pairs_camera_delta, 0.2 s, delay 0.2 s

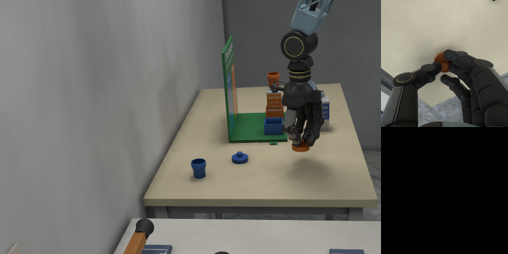R 323 30 1436, 10 93 36, 75 -31 59, 13, tips 0 -18 175, 30 6 176, 0 18 178, -30 2 176. Base. Camera 1465, -10 -93 -36

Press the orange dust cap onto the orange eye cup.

position x=-9 y=-77 z=+49 rotation rx=-1.8 ry=-15.5 rz=-6.4 grip=-13 thumb thumb_x=+0 thumb_y=+6 thumb_z=-2 index index_x=+0 index_y=+0 index_z=+0 middle middle_x=+0 middle_y=-8 middle_z=-2 ring ring_x=+0 ring_y=+0 ring_z=+0 | base forward=+0 left=+0 turn_left=+0.0
